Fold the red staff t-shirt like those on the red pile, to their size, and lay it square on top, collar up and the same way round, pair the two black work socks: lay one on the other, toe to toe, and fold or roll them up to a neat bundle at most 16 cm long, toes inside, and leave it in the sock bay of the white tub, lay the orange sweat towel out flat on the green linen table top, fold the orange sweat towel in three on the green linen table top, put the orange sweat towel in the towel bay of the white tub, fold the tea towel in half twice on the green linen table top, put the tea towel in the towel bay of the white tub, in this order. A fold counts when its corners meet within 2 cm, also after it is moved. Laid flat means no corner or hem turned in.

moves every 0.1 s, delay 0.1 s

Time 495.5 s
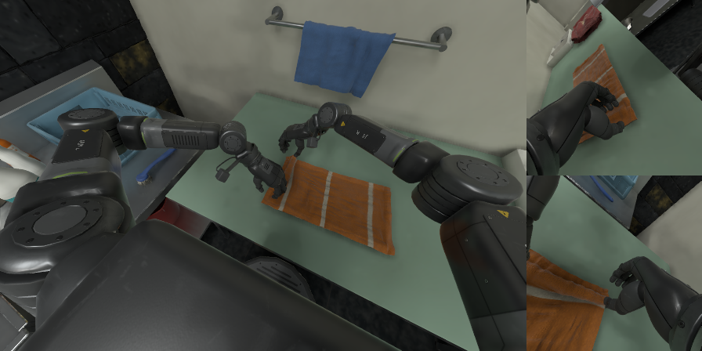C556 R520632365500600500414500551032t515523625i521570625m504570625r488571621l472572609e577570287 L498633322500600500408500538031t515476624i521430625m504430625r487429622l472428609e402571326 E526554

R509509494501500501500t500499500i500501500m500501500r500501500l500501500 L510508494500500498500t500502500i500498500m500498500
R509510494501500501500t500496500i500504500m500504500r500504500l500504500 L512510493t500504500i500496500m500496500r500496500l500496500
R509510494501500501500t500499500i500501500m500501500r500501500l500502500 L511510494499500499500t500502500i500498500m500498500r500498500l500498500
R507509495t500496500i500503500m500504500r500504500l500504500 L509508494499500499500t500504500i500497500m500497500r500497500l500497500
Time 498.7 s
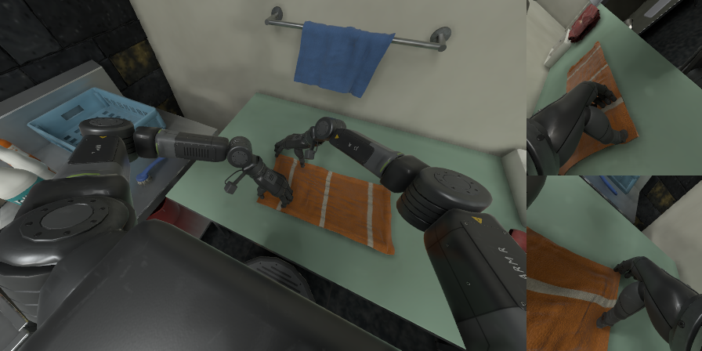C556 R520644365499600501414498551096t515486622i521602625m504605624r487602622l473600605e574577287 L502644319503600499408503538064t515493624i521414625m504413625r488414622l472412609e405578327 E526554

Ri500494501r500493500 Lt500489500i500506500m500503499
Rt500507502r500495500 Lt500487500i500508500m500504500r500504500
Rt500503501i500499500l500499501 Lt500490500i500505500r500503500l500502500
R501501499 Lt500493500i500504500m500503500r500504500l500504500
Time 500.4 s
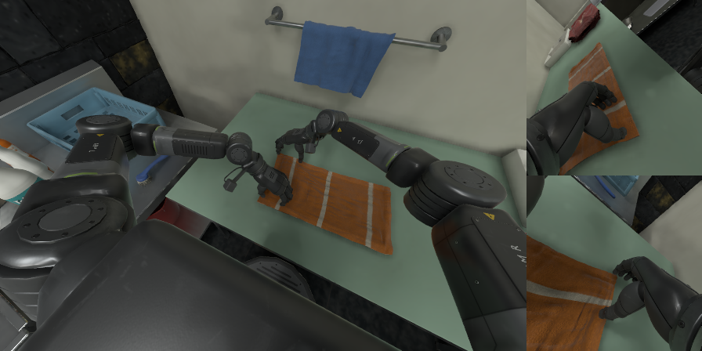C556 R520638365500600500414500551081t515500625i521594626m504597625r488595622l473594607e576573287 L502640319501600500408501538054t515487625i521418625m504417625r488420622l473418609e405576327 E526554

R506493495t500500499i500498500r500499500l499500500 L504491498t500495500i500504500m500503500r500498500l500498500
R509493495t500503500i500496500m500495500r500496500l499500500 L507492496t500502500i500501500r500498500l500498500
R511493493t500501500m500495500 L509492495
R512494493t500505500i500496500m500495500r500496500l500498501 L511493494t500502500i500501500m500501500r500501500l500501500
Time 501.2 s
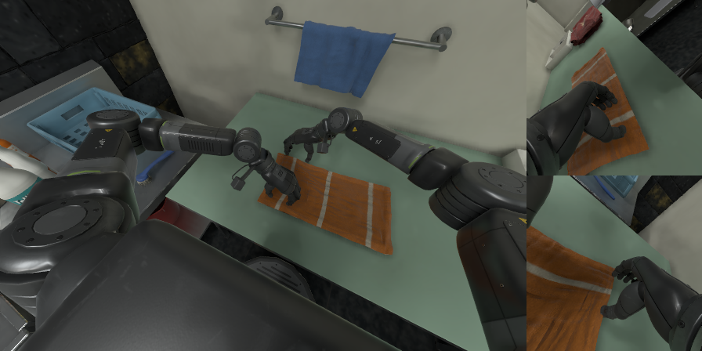C556 R528633361500600500414500551065t515507625i521586625m504588625r488586622l473587610e584570284 L509635317500600500408500538047t515484624i521422625m504421625r488421622l473419609e410575330 E526554

R519497489t500504500m500495500 L521495490m500501500r500501500
R520497488t500504500i500496500m500495500r500496500l500496500 L521496490t500502500i500501500m500501500r500501500l500501500
R520498489t500501500i500499500m500499500 L521497490i500501500r500501500
R517498490t500510499i500494499m500498499r500497500 L518497491m500501500
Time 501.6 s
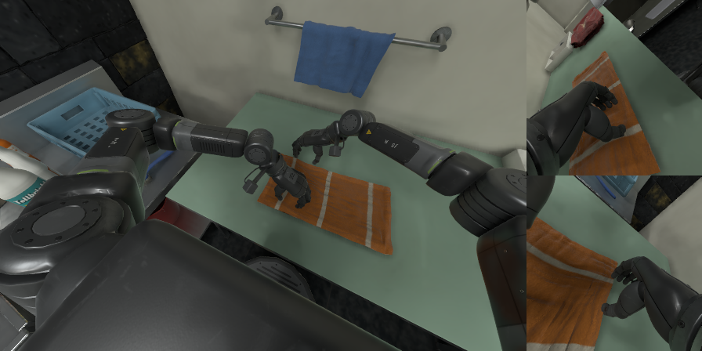C556 R535633357500600500414500551055t515511625i521581625m504581625r488582622l473583610e591570280 L516633313500600500408500538045t515483624i521423625m504423625r488422622l473420609e417577333 E526554

R512499493t500501500i500498500m500498500 L513497493
R507499495t500505500i500497500m500497500r500499500 L507498496
Rt500498500i500502500m500499500 L503499498
Ri500501500
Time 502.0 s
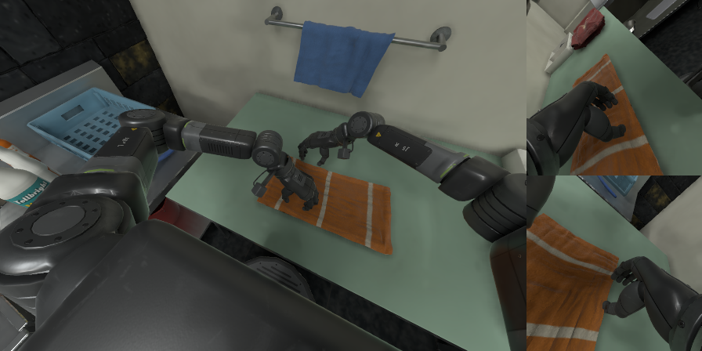C556 R539633355500600500414500551048t515516624i521578625m504579625r488580622l473582609e595569277 L521633311500600500408500538044t515483624i521424625m504423625r488423622l473421609e423578335 E526554

hold
hold
R501500499t500501500l500499500 L501500498i500501500r500501500l500501500
R501502498500499500500t500503500i500497500m500498500r500497500l500498500 L502502498t500498500i500502500m500502500r500502500l500502500
R502505498t500504500i500498500m500499500l500497500 L503505497500500499500t500495500i500503500m500501500r500502500
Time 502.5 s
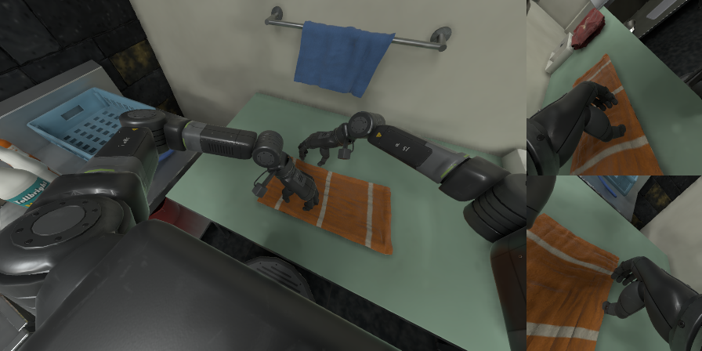C556 R539633355500600500414500551049t515515624i521579625m504579625r488580622l473582609e595570277 L521633311500600500408500538044t515483624i521424625m504424625r488423622l473421609e423578335 E526554

R503507497501498501500t501511499i500494500m500497500r500496500l500496500 L504507496t500498500m500502500r500502500
R504508497501498501500t500503500i500497500m500496500 L504508495500499498500t500496500i500503500r500502500l500502500
R505508497501498501500t500506500i500496500m500498500r500496500l500496500 L505509494499499498500t500491498i500506499m500504499r500503500l500503500
R504508497501498501500t499499500m500499500r500498500l500499500 L505509495t500499500i500501500m500501500
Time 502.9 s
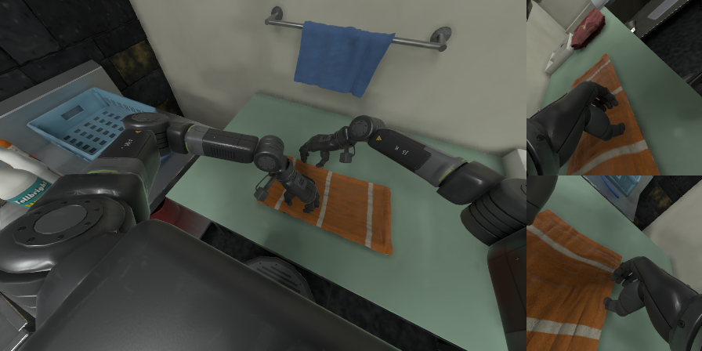C556 R540636355499600501413499549038t515522624i521574625m504575625r488575622l473577609e595572276 L522636310502600499407502538036t515478624i521428625m504426625r488426622l472423609e424580334 E526554

R504508497501498501500t500501500i500499500r500497500l500497500 L505508495499500499500t500496500i500503500m500502500l500502500
R503506497501498501500t500507499i500496500m500497500 L504506496500500499500t500503501i500498501
R502505498t500500501i500499500m500499500l500499500 L502505497500499499500i500499500
R501506498t500501500i500499500 L501506499t500503500
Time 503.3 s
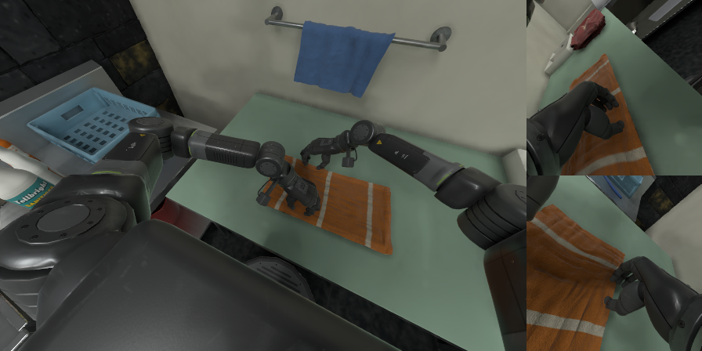C556 R542639354498600502412497547031t515526624i521571625m504574625r488572622l472574609e596574275 L524639309503600498407504537031t515476624i521430626m504428625r488428622l472426609e425583334 E526554

R500509499t500496500i500501500m500498500 L500509499
R500509499 L500510499
R500508499t500498500 L500508499
R500506499 L500506499
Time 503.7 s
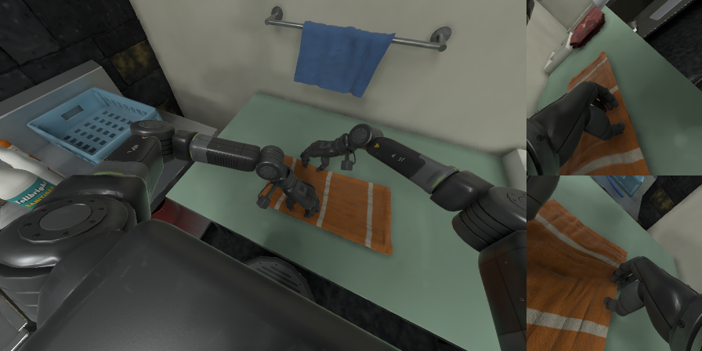C556 R542642354497600502412497547034t515523624i521571625m504572625r488572622l472574609e595576275 L524643309504600498407504537034t515478624i521429625m504428625r488428622l472426609e425585333 E526554

R500505499 L501504499
L500503499
hold
Rt500500501m499500501 Li501499500
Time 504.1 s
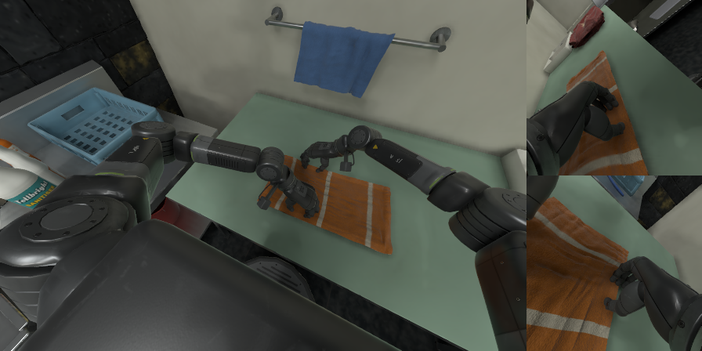C556 R542644354498600502412497547034t515522624i521571625m504571625r488572622l472574609e595577276 L524644309504600499407504537034t515478624i521429625m504429625r488428622l472426609e425586333 E526554

Lm500500501
hold
R501503498t500503500i500499500m500499500r500496500l500495500 L501503499r500504500l500504500
R502503498t501510498i500495499m500497499r500493500l500493500 Lt500491498i499504499m500502499r500506500l500506500
R503503498t502519495i500491498m500494498 L502503498t501480495i499510498m500505498
R503503498500500501500t502525492i500488497m501493498l500496500 L502503498499500499500t502470491i499514496m500507497
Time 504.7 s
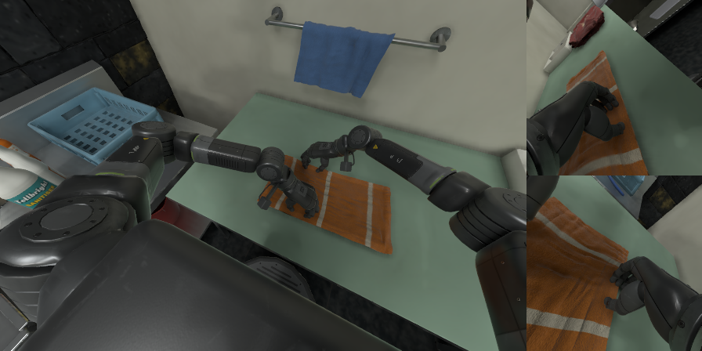C556 R542644354498600502412497547028t515526624i521568625m504569625r488567622l472569609e595577276 L525644309504600499407504537030t515476623i521431625m504430625r488432622l472431609e426586333 E526554

R503502497t502524492i500488497m501493498r500498500 L503502498i500513497m500507498r500502500l500502500
R503501497500500501500m500494499r500498500l500497500 Lt502486495i500509498m500506499r500503500l500503500
R503500497t501511496i499492498m500494499r500497500l500497500 L502500498500500499500i500509498m500506500r500504500l500504500
R503500497i499491498r500496500l500496500 L502500498t501489496i500510497r500504500l500504500
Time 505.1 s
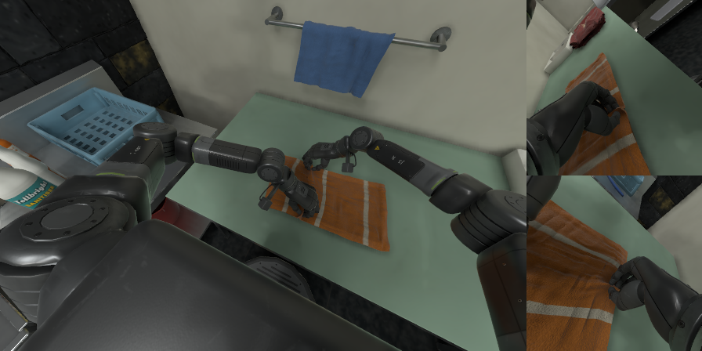C556 R543644354496600502412496547003t517544619i521561623m504563624r488564622l472565609e595578275 L526644308505600498407505537003t516456619i521440623m504436623r488436622l472434609e426586333 E526554

R504500497t501511495i499490497m500494499r500496500l500497500 L502501498t501488495i500511497m500506499r500504500l500504500
R504501497500500501500t501510496i500490497l500497500 L502501498500500499500m500506499r500503500l500503500
R504501497501500501500t501513495i500488497m500494499r500498500 L503501497t501486494i499512496m500506498r500503500l500503500
R504501497t501514494i500488496m500494498r500498500l500498500 L503501497499500499500i499512496m500506498r500503500
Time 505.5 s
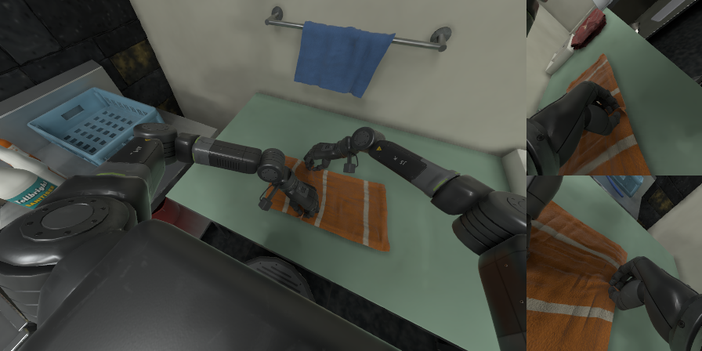C556 R544644353495600502412495547001t517545620i521560624m504561624r488559622l472561609e596578274 L526644308507600498407507537002t517457620i521441624m504439624r488440622l472438609e426587332 E526554

R504501497t501515494i499487496m501493498r500497500l500498500 L503501497499500499500t502485494l500502500
R504501497500500501500t501515493i499486495m501493498l500497500 L503501498499500499500t502484494i499513496
R504501497t501516493m501492498 L503501498500500498500m501506498r500501500l500501500
R504501497501500501500i500485495r500499500 Lt502483493i499514495m501507498r500502500l500502500
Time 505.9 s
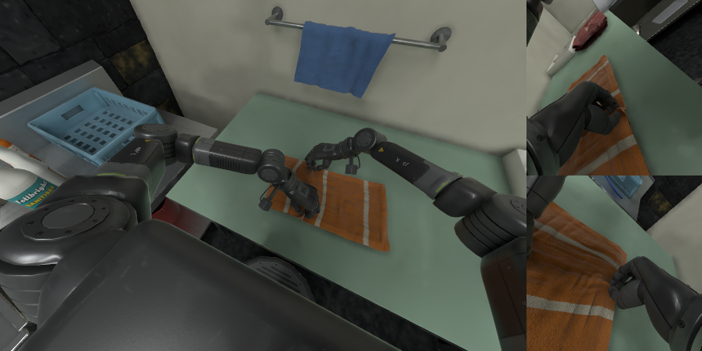C556 R544644353495600503412494546000t517545620i520560625m504560624r488557622l472559609e597579273 L527644308508600497407509536001t516456620i521440625m504440624r488443622l472441609e426587332 E526554

R504501497t502516492m500492497r500499500l501499500 L502501498500500499500
R503501498500500501500t502517492r500498500l501499500 Li500515494m500508497r500502500
Ri499485494m500491497 Lt502482492l501501500
R502501498l500499500
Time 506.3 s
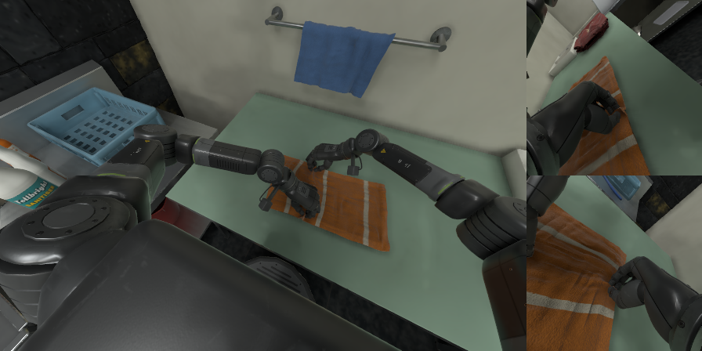C556 R545644353493600504412492546000t517545621i521560625m504559625r488555622l473557609e598579272 L528644308510599496407510536001t517456621i521440625m504440625r488445622l472443609e426587332 E526554

Ri499484494l500499500 Li499516494
Rt502518491r500499500 Lr500501500l500501500
Rl500499500
Lm500508497
hold
Ri500484494
Lt502481491m501508497
Rm500491497
Ri499484494 Li499517494r500501500
Rt501519491 Ll500501500
Ri499483494r500499500l500499500
Lm500509497
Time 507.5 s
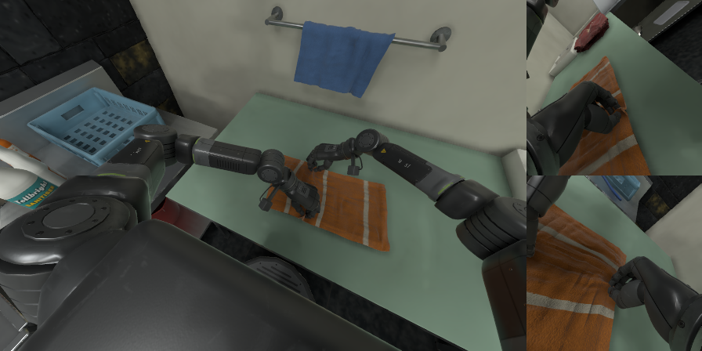C556 R545644352493600504412492546000t517545621i520559626m503558625r488553622l473555609e598579272 L528644308510599496407511536001t517457621i522441626m504441625r488446622l472445609e426587332 E526554

Rt502520490m501491496 Lt501480491
R502499499499500498500i500483493r500499500l500499500 L500500498500500502500r500501500
R502495499499500497500 L501497497501500504500i498517493l500501500
R502489498498500495500 L504491496502499507500t501479490r500502499e514492508
R501483498497500494500 L507485496503499508500i498518493m501509496
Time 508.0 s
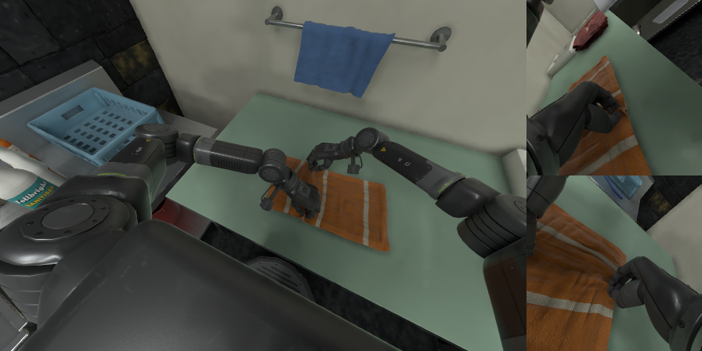C556 R545643352495600503411494546000t518545621i522558626m504556625r488552622l472554609e598578273 L528643307507600497407508536001t517457622i522441626m504442626r488447622l472445609e427587332 E526554

R504479497t501521490m501493497 L510481495503499506500
R507479495 L512480494
R512480493 L514480492
R515480492i498482493r500499500l500499500 L517480491m500509496
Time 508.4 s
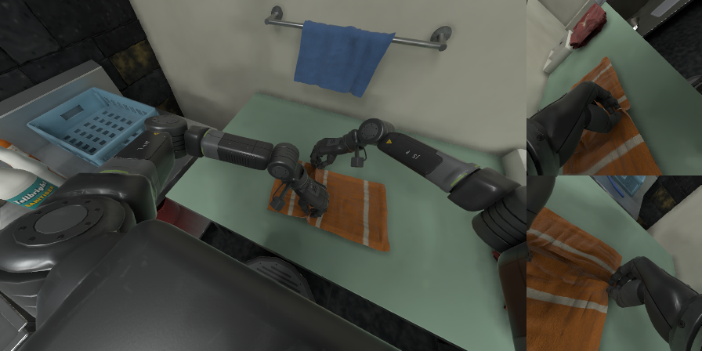C556 R547636351500600500411500546000t518546622i522559626m505549622r488552622l472554609e599572273 L531637306500600500406500535001t517457622i522441626m504442626r488448621l472446609e434583335 E526554

R518481491m500499500 L519480490
R520482491 L519481490
R520482491i497481493 L519481491l500501500
R518482491r500499500l500499500 L519482491
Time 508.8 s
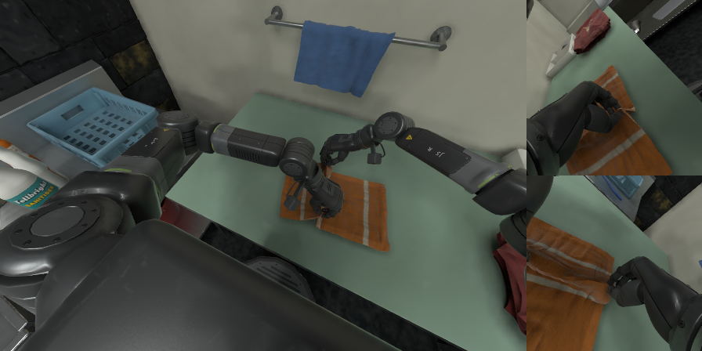C556 R554629348500600500411499546000t517548621i524559626m505549622r488551622l472553609e605569269 L538629303500600500406500535000t517457622i522441626m504442625r488448621l472446609e441582337 E526554

R517483491500500501500t501519490m500498499 L519483491500500501500
R517482492 L519483490501499502500
R517483491501499502500i496481492 L519483490
R518484491501499502500 L519483491501499501500
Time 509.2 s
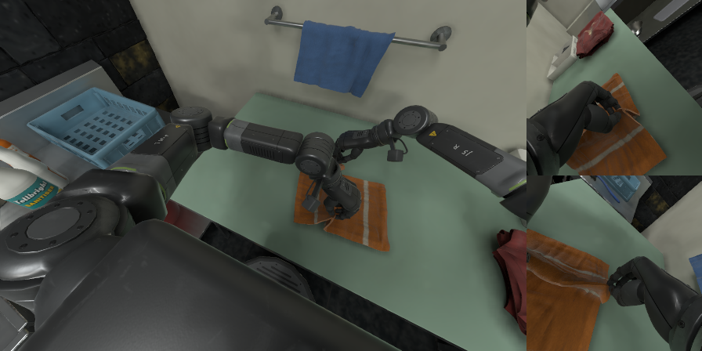C556 R560623345499600501411499546000t516549620i524559626m504549622r488550622l472552609e609566265 L545624300499600500406499535000t517457622i522441626m504442625r488448621l472447609e451579338 E526554

R518484491501499502500t503517491 L519483491500499501500
R517484491501500502500 L518484491501500502500
R516485492501500502500 L518485491
R516487492501500502500 L516487492501500501500
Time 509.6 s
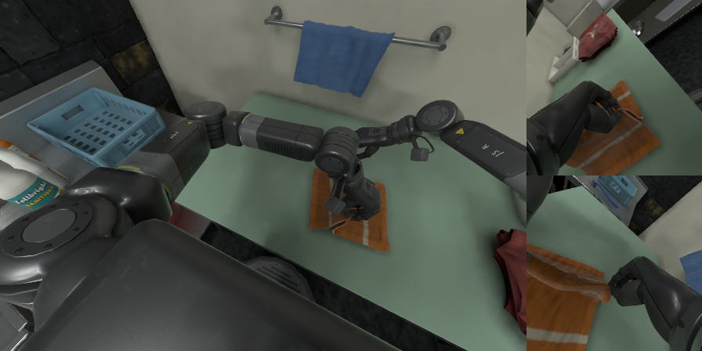C556 R568617342496600502411495546000t514550620i520558626m504550622r488550622l472552609e614564260 L553617296496600501406496534000t517457622i522441626m504442625r488448621l472447609e461576338 E526554

R511490494 L512490494500499501500
R507493496500499501500 L507493496
hold
L500497499
